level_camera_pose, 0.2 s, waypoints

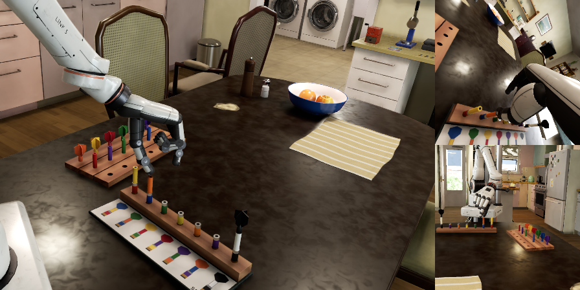R -77 519 911, 26 96 -14, 83 -14 54, 29, tips 25 30 177, 22 100 178, 9 62 105, -14 57 94, -30 56 84. Camera 659, 5 45 89, 99 -11 0
R481630478526596486583486554029t500500500i500500500m500500500r500500500l500500500

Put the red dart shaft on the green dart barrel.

R481630478526596486583486554026t496503500r500500499
